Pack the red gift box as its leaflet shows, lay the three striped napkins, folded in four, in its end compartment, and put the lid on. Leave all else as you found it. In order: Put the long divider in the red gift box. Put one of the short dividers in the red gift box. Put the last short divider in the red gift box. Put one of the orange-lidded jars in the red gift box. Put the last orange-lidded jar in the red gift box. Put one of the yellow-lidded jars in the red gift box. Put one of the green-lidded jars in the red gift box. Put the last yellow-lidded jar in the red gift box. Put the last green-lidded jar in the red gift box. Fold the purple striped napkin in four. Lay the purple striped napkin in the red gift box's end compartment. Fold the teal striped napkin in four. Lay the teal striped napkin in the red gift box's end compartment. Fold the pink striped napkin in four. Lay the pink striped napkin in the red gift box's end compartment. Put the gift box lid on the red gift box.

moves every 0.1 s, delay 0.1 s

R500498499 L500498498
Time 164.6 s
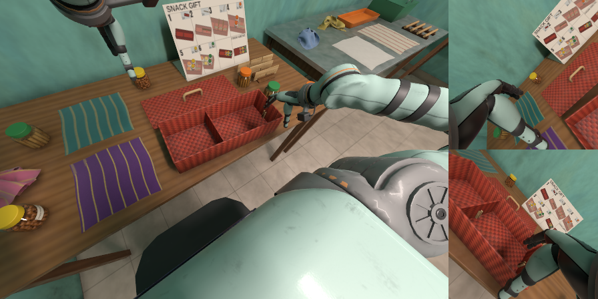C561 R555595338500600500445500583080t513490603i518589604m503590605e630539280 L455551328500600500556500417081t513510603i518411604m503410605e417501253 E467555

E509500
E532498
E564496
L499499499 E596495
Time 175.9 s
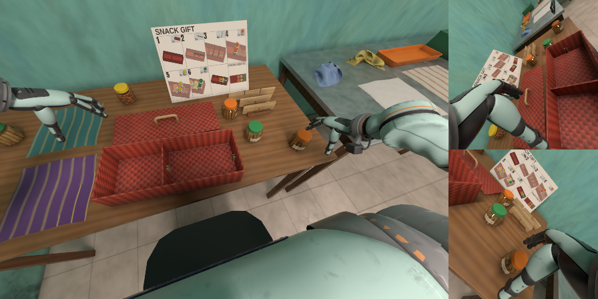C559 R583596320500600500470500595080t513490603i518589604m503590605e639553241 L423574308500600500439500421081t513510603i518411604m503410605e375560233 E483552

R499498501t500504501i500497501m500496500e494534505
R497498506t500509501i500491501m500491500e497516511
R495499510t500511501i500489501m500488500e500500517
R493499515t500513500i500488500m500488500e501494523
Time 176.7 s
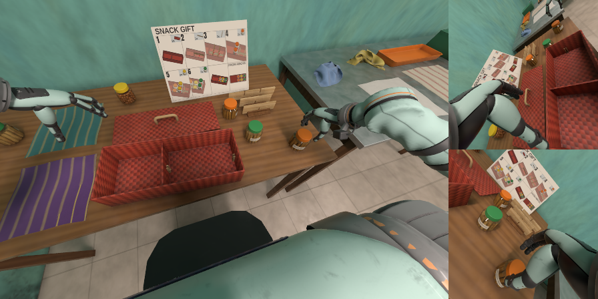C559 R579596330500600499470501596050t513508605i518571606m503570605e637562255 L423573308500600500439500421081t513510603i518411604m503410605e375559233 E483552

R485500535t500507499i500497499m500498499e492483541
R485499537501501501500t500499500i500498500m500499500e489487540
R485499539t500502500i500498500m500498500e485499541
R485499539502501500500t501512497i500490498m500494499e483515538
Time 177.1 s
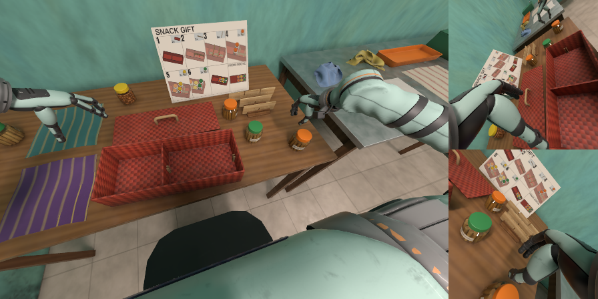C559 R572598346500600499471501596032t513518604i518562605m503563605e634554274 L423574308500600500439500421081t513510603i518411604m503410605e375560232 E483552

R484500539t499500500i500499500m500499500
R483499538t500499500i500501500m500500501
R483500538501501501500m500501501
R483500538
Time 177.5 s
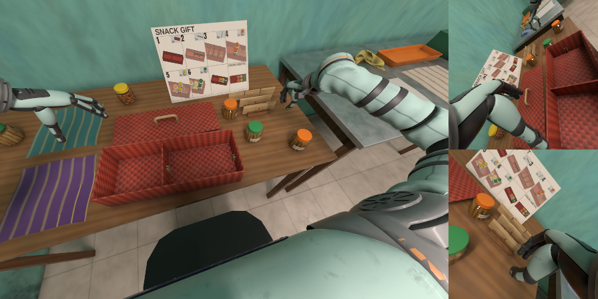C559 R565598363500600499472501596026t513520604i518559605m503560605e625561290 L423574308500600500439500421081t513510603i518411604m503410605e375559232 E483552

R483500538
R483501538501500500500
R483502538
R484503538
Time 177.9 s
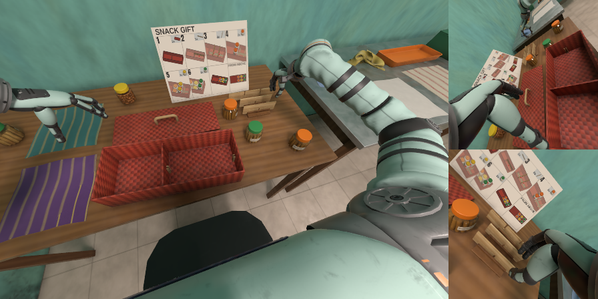C559 R558599381500600499473501596028t513519604i518560605m503560606e612568303 L423574308500600500439500421081t513510603i518411604m503410605e375559232 E483552

R484505538
R484506538
R484506537
R485507535
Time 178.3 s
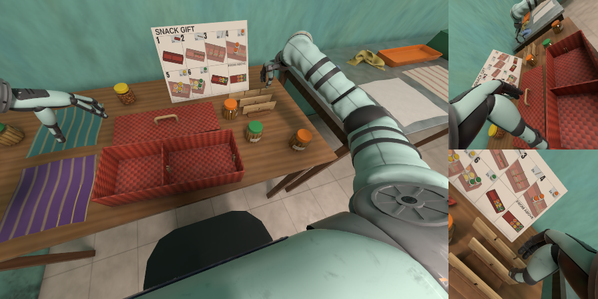C559 R551601399500600499473501596028t513519604i518560605m503560606e596570315 L423574308500600500439500421081t513510603i518411604m503410605e375559232 E483552

R488511530
R491518519
R494522510
R497521504
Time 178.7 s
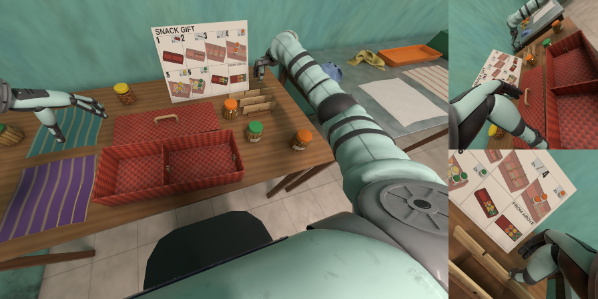C559 R546607412500600499473501596028t513519604i518560605m503560606e580569321 L423574308500600500439500421081t513510603i518411604m503410605e375559232 E483552

R499518500
R500514498
R500509498
hold
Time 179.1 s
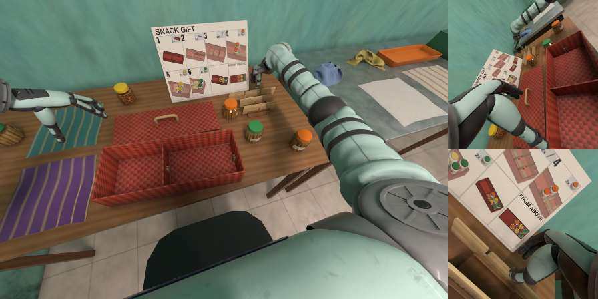C559 R545615413500600500473500596028t513519604i518560605m503560606e576571321 L423574308500600500439500421081t513510603i518411604m503410605e375559232 E483552

R500500498
hold
R501498498
R501499497
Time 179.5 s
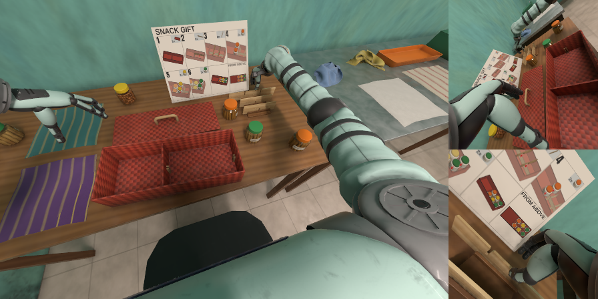C559 R545617413500600500473500596028t513519604i518560605m503560606e576572321 L423574308500600500439500421081t513510603i518411604m503410605e375559232 E483552

R499504495
R498509494500501500500
R499512495
R500513496
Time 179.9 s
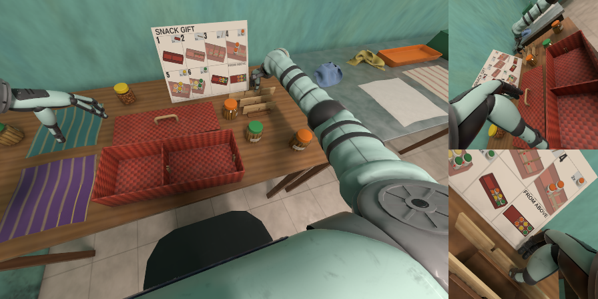C559 R545619412500600500474500596028t513519604i518560605m503560606e577574320 L423574308500600500439500421081t513510603i518411604m503410605e375559232 E483552

R500511497
R500507498
hold
hold
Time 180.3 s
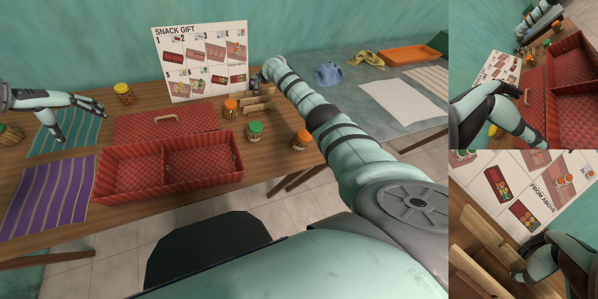C559 R544625411500600500474500597028t513519604i518560605m503560606e576576320 L423574308500600500439500421081t513510603i518411604m503410605e375559232 E483552

hold
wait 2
R501497498
R501497497
hold
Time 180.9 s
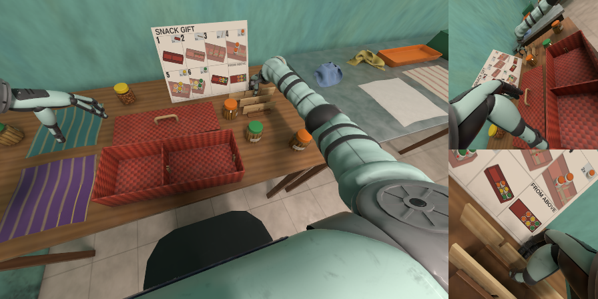C559 R544625411500600500474500597028t513519604i518560605m503560606e577576320 L423574308500600500439500421081t513510603i518411604m503410605e375559232 E483552

hold
hold
R500498499t500504500i500496500m500494499
hold
Ri500496500m500495500
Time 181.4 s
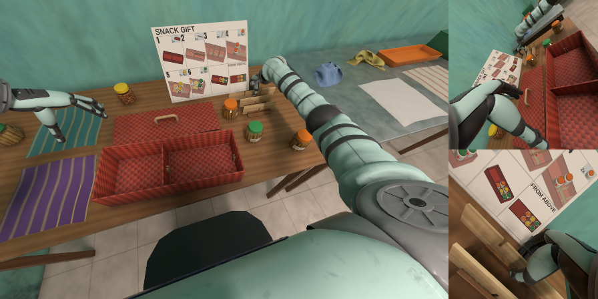C559 R544625411500600500474500597024t513521604i518558605m503557605e577576320 L423574308500600500439500421081t513510603i518411604m503410605e375559232 E483552

Rt500503500i500496500m500496500
Rt500503500i500496500m500496500
Ri500496500m500495500
Rt500503500i500496500m500495500
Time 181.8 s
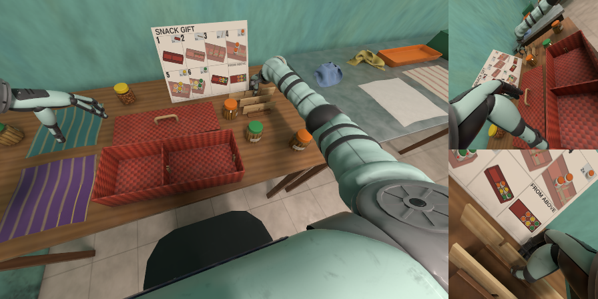C559 R544625411500600500474500597015t513524604i518553605m504552605e577576320 L423574308500600500439500421081t513510603i518411604m503410605e375559232 E483552

Rt500503500i500496500m500495500
Rt500503500i500496500m500495500
Rt500504500i500495500m500495500
Ri500495500m500495500
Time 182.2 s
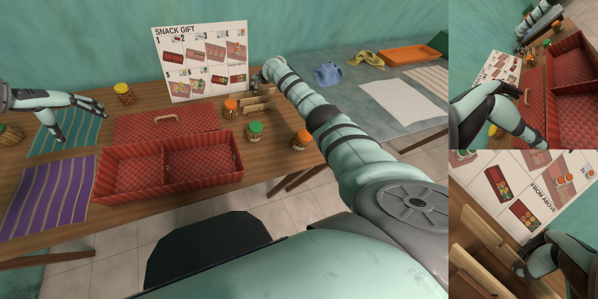C559 R544625411500600500474500597007t513528604i518548605m503546605e577576320 L423574308500600500439500421081t513510603i518411604m503410605e375559232 E483552

Rt499504500i500495500m500497500
Rt500504499i500495499m500498499
Rt502519493i499489495m500493496
Rt504531484i498482489m501489493
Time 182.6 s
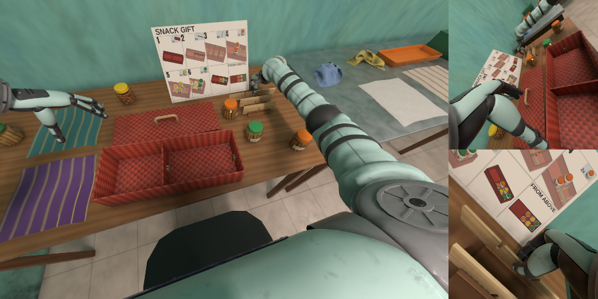C559 R544625411500600500474500597001t513530604i518543605m503544606e577576320 L423574308500600500439500421081t513510603i518411604m503410605e375559232 E483552

Rt505535479i498479487m501487492
Rt505535479i498478487m502485492
hold
Rm501485491
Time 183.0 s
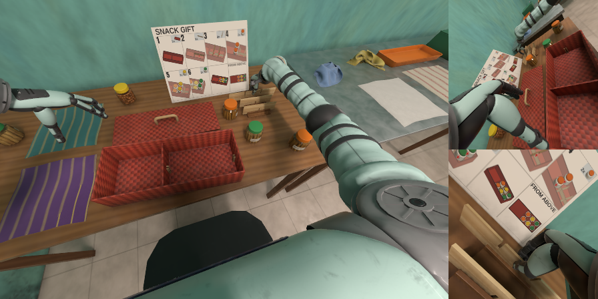C559 R544625411500600500474500597000t513532604i518542604m504543606e577576320 L423574308500600500439500421081t513510603i518411604m503410605e375559232 E483552

hold
hold
R500494498
R501488498
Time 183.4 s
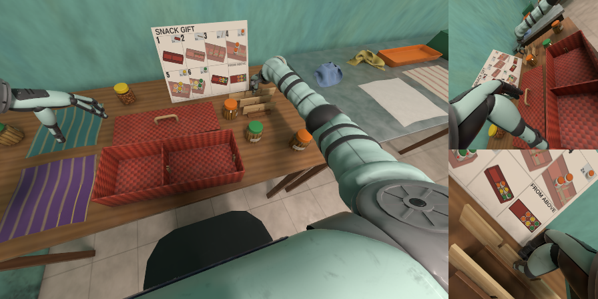C559 R544625411500600500474500596000t513532604i517542605m503543606e577576320 L423574308500600500439500421081t513510603i518411604m503410605e375559232 E483552

R501483499
R500479499
R499474498
R500471498
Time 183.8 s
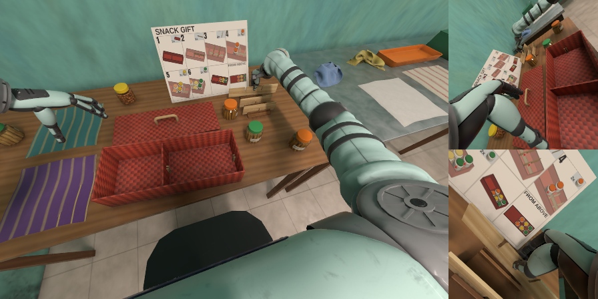C559 R544617411500600500474500597000t513532604i517543605m503542605e578574320 L423574308500600500439500421081t513510603i518411604m503410605e375559232 E483552

R501469499
R500469499
R500472499
R500477499
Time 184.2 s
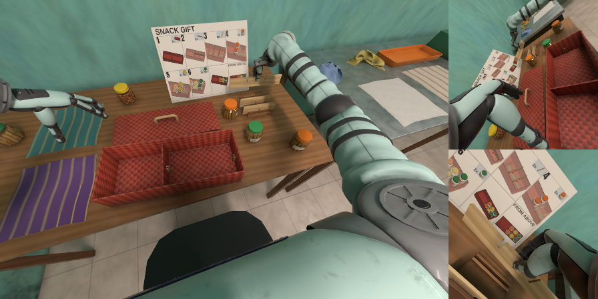C559 R544604411500600500474500597000t513533604i517543605m503542605e580569321 L423574308500600500439500421081t513510603i518411604m503410605e375559232 E483552

R500486499
hold
R501498499
hold
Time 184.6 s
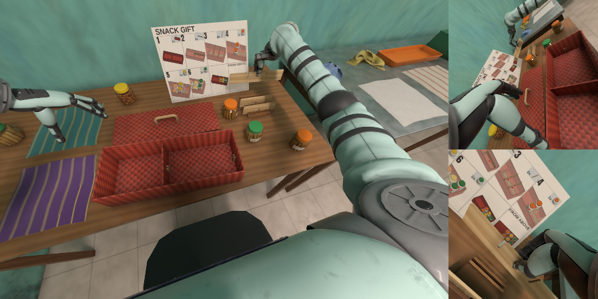C559 R544600411500600500474500597000t513533604i517543605m503542605e580567322 L423574308500600500439500421081t513510603i518411604m503410605e375559232 E483552

R500498498
R499494495501499500500
R497490491502499501500
R495487487503500501500
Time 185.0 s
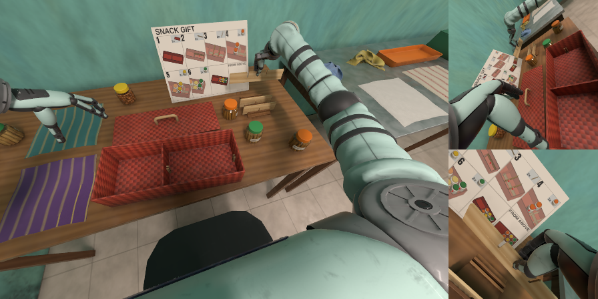C559 R544599410500600501473499596000t513533604i517543605m503542605e581567322 L423574308500600500439500421081t513510603i518411604m503410605e375559232 E483552

R493485483503499501500
R490487478502499501500
R486490474502499501500
R484493470
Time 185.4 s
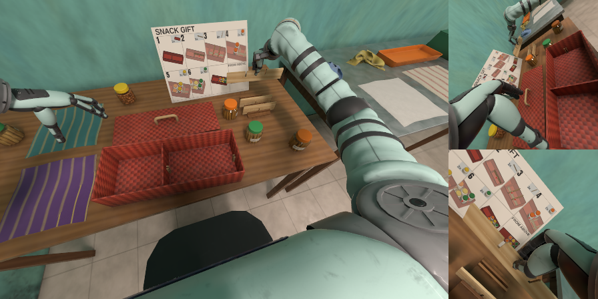C559 R540593402499600506472494596000t513533604i517543605m503542605e588569319 L423574308500600500439500421081t513510603i518411604m503410605e375559232 E483552

R482496467
R481498467
R481499467
R481499466
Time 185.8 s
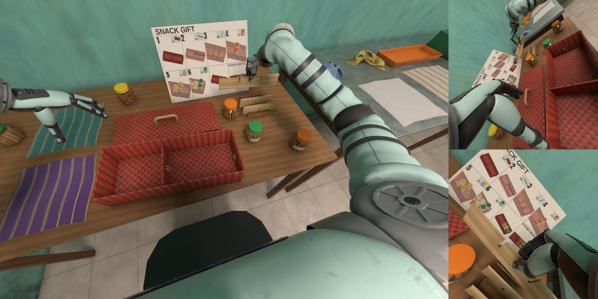C559 R532592388498600507472493596000t513533604i517543605m503542605e593571316 L423574308500600500439500421081t513510603i518411604m503410605e375559232 E483552

R481498466
R481499467
R481499467
R481498466
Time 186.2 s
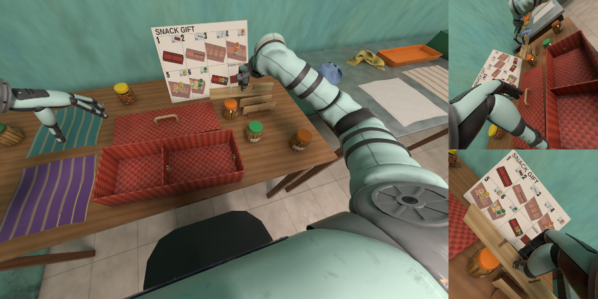C559 R523593374498600506472493596000t513533604i517543605m503542605e594573315 L423574308500600500439500421081t513510603i518411604m503410605e375559232 E483552

R481498466
R481499467
R481498467
R482498467
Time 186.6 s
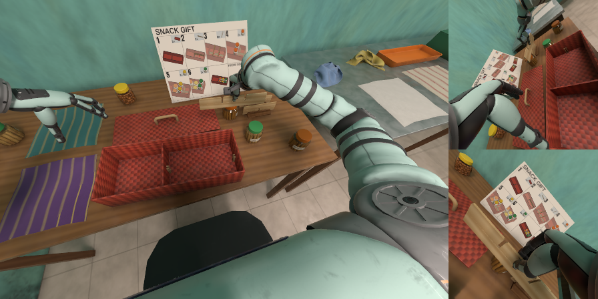C559 R515593359498600506472493596000t513533604i517543605m503542605e592574315 L423574308500600500439500421081t513510603i518411604m503410605e375559232 E483552

R482499467t504533480m501485490
R481498467
R481498467
R482499467
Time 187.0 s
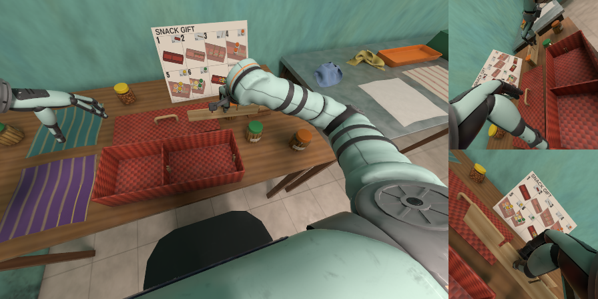C559 R507592344498600506472493596000t513533604i517543605m504542605e587574318 L423574308500600500439500421081t513510603i518411604m503410605e375559232 E483552

R482499467
R482498467
R482498467
R482499467
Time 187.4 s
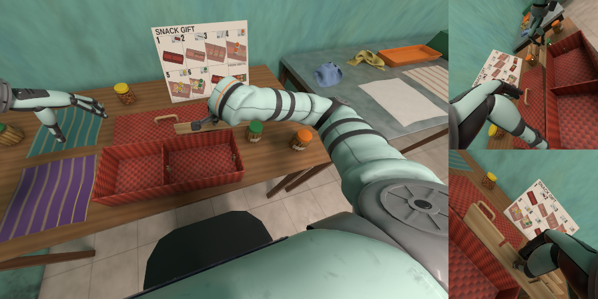C559 R499593330498600506472493596000t514533604i517543605m504542605e578571321 L423574308500600500439500421081t513510603i518411604m503410605e375559232 E483552

R482499468e472481511
R484501471e473477510
R486504475e476477507
R489507481e481483504
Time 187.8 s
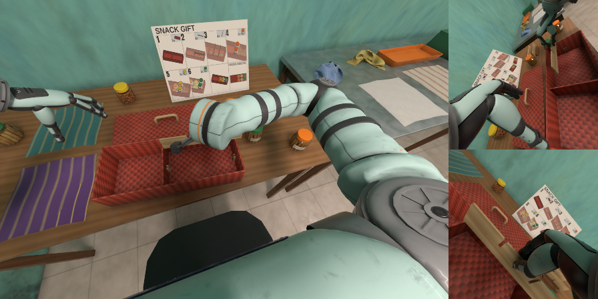C559 R491593316498600506472493596000t514533604i517543605m504542605e565562326 L423573307500600500439500421081t513510603i518411604m503410605e375559232 E483552

R493509486e487496501
R497509492
R500508496
R501504498
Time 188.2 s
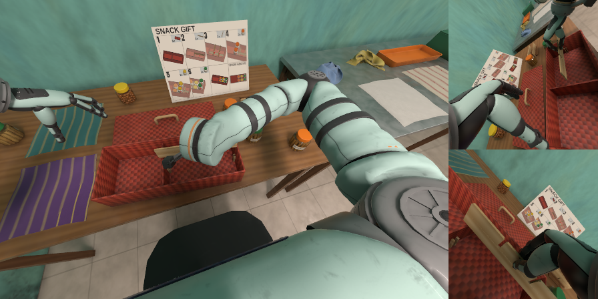C559 R488598312498600506472494596000t514533604i517543605m504542605e559559327 L423574308500600500439500421081t513510603i518411604m503410605e376559232 E483552

hold
hold
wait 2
R502499500
hold
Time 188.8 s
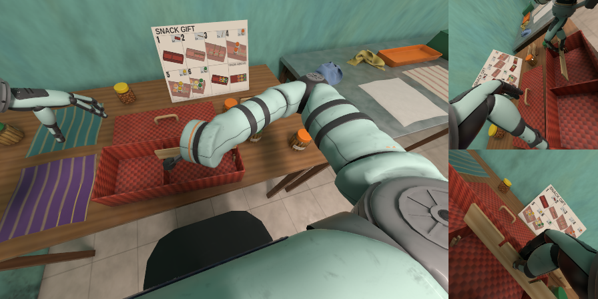C559 R488599312498600506472494596000t514533604i517543605m504542605e558560326 L423574308500600500439500421081t513510603i518411604m503410605e375559232 E483552

hold
hold
R502500499501499501500
R502502499502498501500
R502504499502498501500
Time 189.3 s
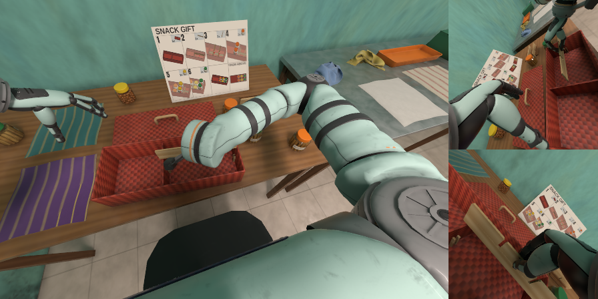C559 R488600312498600506471493596000t514533604i517543605m504542605e559561326 L423574308500600500439500421081t513510603i518411604m503410605e375559232 E483552

R502506498502498501500
R502507499
R502507499
R503506499
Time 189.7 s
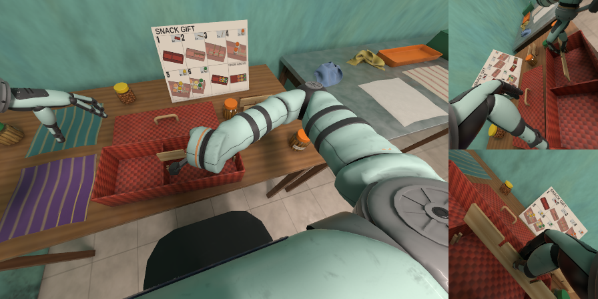C559 R488603312496600509469491595000t514533604i517543605m504542605e561565325 L423574308500600500439500421081t513510603i518411604m503410605e375559232 E483552

R503505499
R502503499
hold
hold
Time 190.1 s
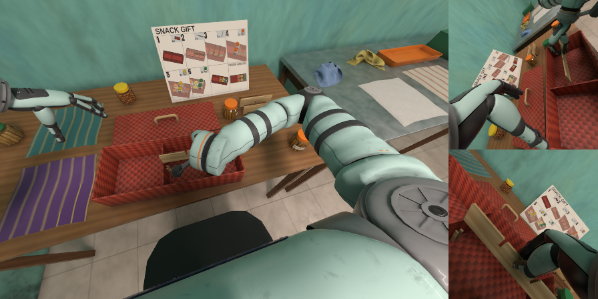C559 R489605312496600509469491595000t514533603i517543605m504542605e562568325 L423574308500600500439500421081t513510603i518411604m503410605e375559232 E483552

hold
R501501499
R501504499
R501506499
R501506499
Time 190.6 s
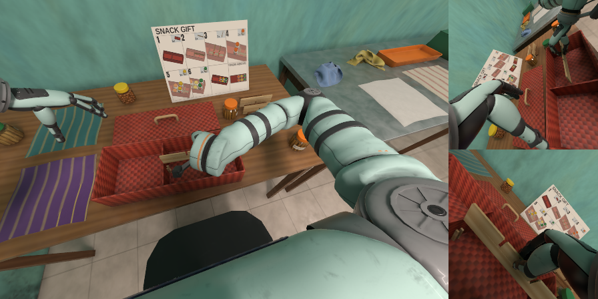C559 R489607312496600509469491595000t514533604i517543605m504542605e562569324 L423574308500600500439500421081t513510603i518411604m503410605e375559232 E483552

R502507499
R501507499
R501506499
R501506499
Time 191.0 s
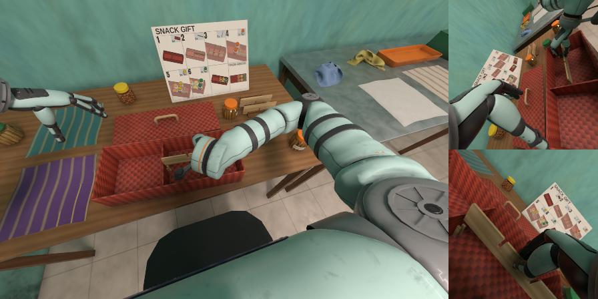C559 R489610312496600509469491595000t514533603i517543605m504542605e563572323 L423574308500600500439500421081t513510603i518411604m503410605e375559232 E483552

R501506499t503532481m501484490
R501505499
R501502499
hold
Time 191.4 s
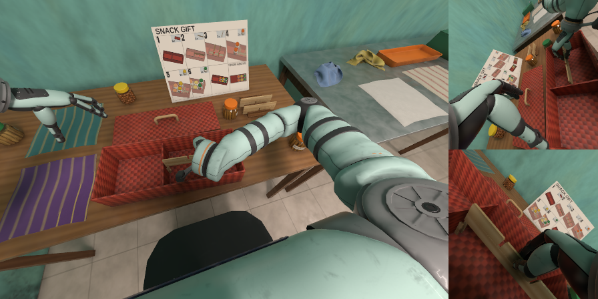C559 R489614312496600509469491595000t514533604i517543605m503542605e563574322 L423574308500600500439500421081t513510603i518411604m503410605e375559232 E483552

hold
R501499499
R501500499500499501500
R501500500
R501500500500499500500
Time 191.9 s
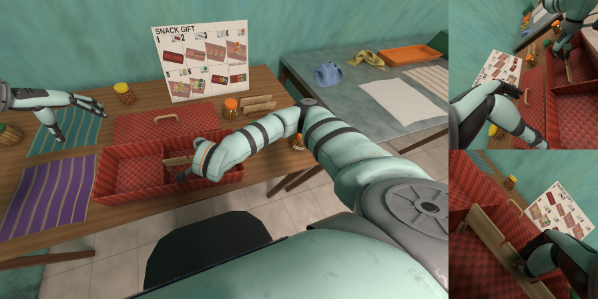C559 R489614312496600509468491594000t514533604i517543605m503542605e564575322 L423574308500600500439500421081t513510603i518411604m503410605e375559232 E483552

R501499499
hold
hold
R501499499
R501500499
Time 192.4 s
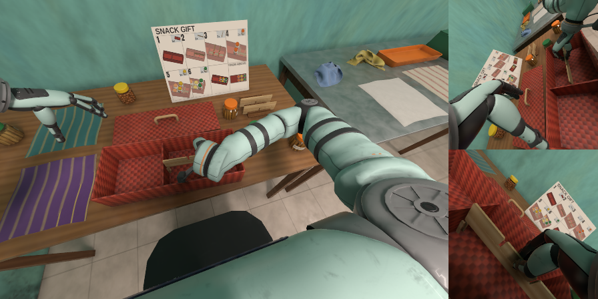C559 R489615312496600508467491594000t514533604i517543605m503542605e564575322 L423574308500600500439500421081t513510603i518411604m503410605e375559232 E483552

R501501499
R501502499
R501502499
R501501499
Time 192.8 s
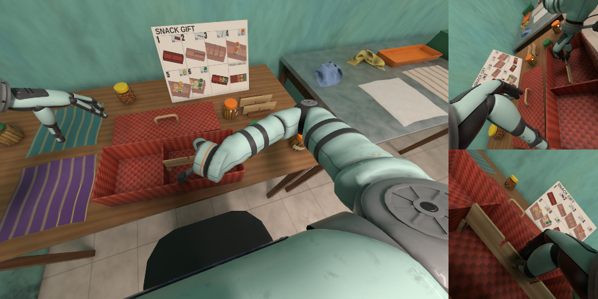C559 R489616312496600509467491594000t514533604i517543605m503542605e564575322 L423574308500600500439500421081t513510603i518411604m503410605e375559232 E483552

hold
hold
hold
R501502499
R501505499500499500500
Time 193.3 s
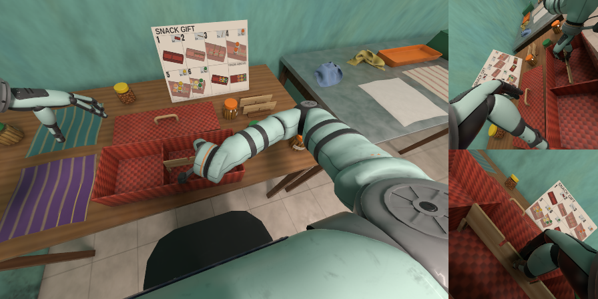C559 R489616312496600508467491594000t514533604i517543605m503542605e564576322 L423574308500600500439500421081t513510603i518411604m503410605e375559232 E483552

R502506499
R502506499
R501507499
R501507499
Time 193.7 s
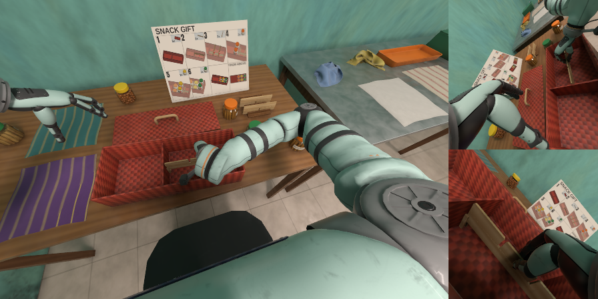C559 R489620312496600508466491594000t514533604i517543605m503542605e565578321 L423574308500600500439500421081t513510603i518411604m503410605e375559232 E483552

R501506499
R501506499500500501500
R501506499
R501504499
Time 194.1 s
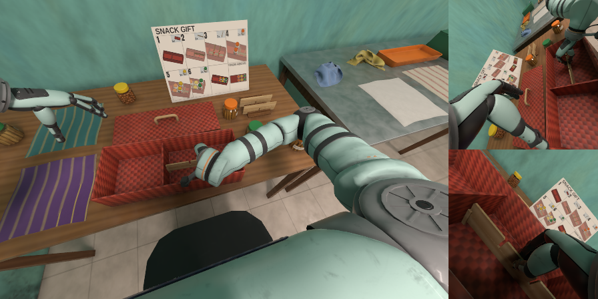C559 R489623312496600508467491594000t514533604i517543605m503542605e566580320 L423574308500600500439500421081t513510603i518411604m503410605e375559232 E483552

R501502499
hold
hold
hold
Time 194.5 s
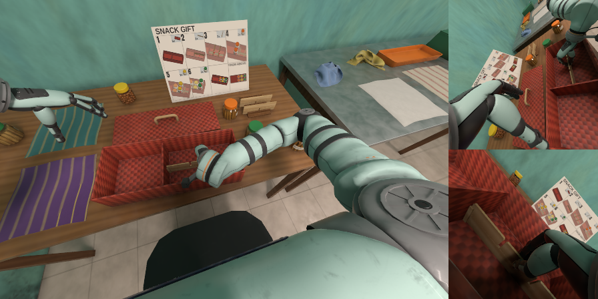C559 R489625312495600508467491594000t514533604i517543605m503542605e566581319 L423574308500600500439500421081t513510603i518411604m503410605e375559232 E483552

Rt500518492i499488494m501492495
Rt499500500i500499500m500499500
Rt500499500i500501500m500501500
Rt500499500i501501500m500501500
Rt500499499i500502499m500502499
Rt500498499i500502499m500502499
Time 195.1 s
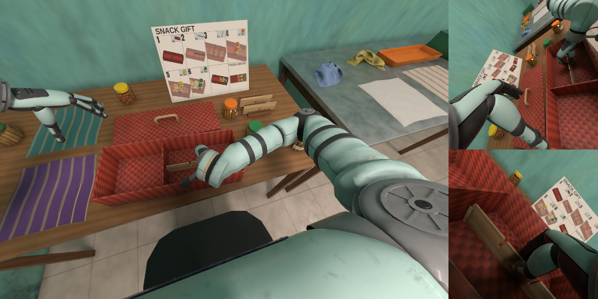C559 R489625312495600508467491594002t513530604i517545605m504544606e566581319 L423574308500600500439500421081t513510603i518411604m503410605e375559232 E483552

Rt500491500i500510500m499512499
Rt500488501i500512501m500514500
Rt499492501
hold
